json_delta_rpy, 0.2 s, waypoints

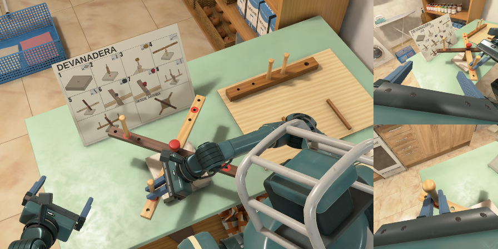R 355 242 174, 15 77 -62, 98 -19 0, 14. L 359 439 336, 76 -44 -48, -63 -69 -36, 110. Base. Camera -190 323 1291, 53 -19 -83, -39 -92 -4

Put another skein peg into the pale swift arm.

{"right": {"position": {"x": -0.1, "y": 0.0, "z": 0.1}, "rotation": {"roll": -0.1, "pitch": -0.1, "yaw": 0.0}, "grip": 0.27}, "left": {"position": {"x": 0.1, "y": -0.1, "z": 0.0}}, "base": {"forward": -0.2, "left": -0.2, "turn_left": 0.0}}
